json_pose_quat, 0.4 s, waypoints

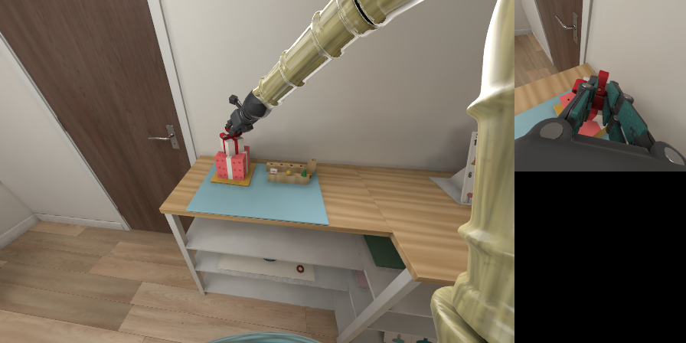R 856 -7 264, 72 36 -59, 46 -89 1, 18. Camera 137 -12 544, 81 -11 -58, -13 -99 0
{"arm": {"position": [0.856, -0.007, 0.264], "rotation": [0.103, -0.867, -0.211, -0.439], "gripper": 0.018}}

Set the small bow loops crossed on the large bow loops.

{"arm": {"position": [0.856, -0.007, 0.252], "gripper": 0.014}}
